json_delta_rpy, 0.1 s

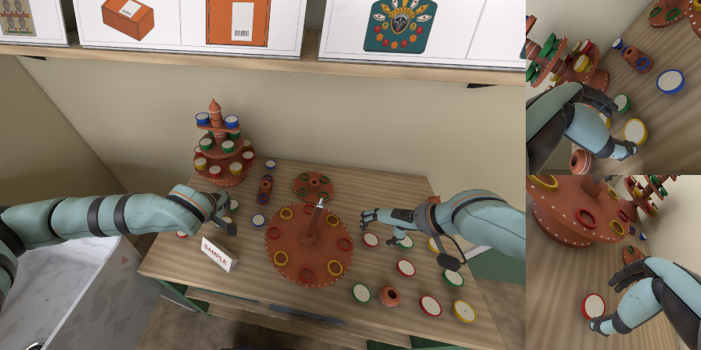R 437 -259 817, 0 0 -100, 64 77 0, 49, tips 12 8 104, 18 70 105, 3 70 105. L 468 131 819, 0 0 -100, -100 8 0, 49, tips 13 -9 105, 18 -70 105, 4 -71 105. Base. Camera 192 4 1290, 67 5 -74, 6 -100 -1

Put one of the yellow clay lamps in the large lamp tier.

{"left": {"position": {"x": 0.0, "y": 0.0, "z": -11.0}, "grip": 0.59, "index": {"index_x": 0.0, "index_y": 1.3, "index_z": 0.0}, "middle": {"middle_x": 0.0, "middle_y": 1.2, "middle_z": -0.1}}}
